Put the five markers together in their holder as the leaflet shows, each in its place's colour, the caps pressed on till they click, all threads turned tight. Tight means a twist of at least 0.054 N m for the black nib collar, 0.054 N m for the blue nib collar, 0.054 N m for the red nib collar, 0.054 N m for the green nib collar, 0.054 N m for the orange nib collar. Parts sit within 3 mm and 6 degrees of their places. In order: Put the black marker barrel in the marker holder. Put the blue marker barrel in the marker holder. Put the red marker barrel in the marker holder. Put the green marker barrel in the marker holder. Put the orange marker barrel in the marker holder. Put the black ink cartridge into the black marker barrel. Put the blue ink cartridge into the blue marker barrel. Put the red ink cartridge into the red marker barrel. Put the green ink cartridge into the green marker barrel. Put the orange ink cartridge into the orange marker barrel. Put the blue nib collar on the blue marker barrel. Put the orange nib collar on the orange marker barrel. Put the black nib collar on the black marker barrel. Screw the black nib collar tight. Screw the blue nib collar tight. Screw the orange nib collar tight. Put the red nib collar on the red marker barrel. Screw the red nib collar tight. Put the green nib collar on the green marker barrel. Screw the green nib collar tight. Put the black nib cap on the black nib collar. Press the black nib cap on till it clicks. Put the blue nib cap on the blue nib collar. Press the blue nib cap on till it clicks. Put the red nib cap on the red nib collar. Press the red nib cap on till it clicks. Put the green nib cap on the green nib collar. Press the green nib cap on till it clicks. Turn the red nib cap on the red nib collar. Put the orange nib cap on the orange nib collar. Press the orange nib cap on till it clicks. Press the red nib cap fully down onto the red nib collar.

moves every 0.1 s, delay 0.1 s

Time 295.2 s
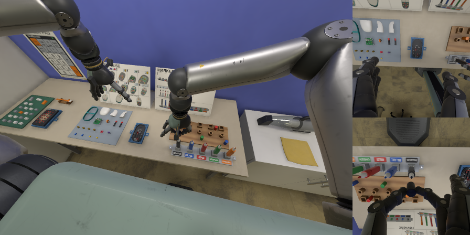C555 R502628319500600501401500510014t500483645i523584643m500515646r477579645e570527308 L429594347500600500598500479126t500576645i523426647m500426647r477426647e380513294

R500506497e497503501
Re499500500
hold
hold
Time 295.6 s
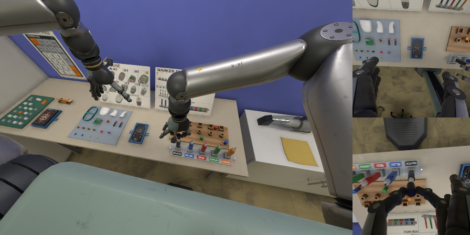C555 R502629317500600500401500515014t500483645i523584643m500515646r477579645e569528308 L429594347500600500598500479126t500576645i523426647m500426647r477426647e380512293

hold
R501501499
R500502500
R500504499
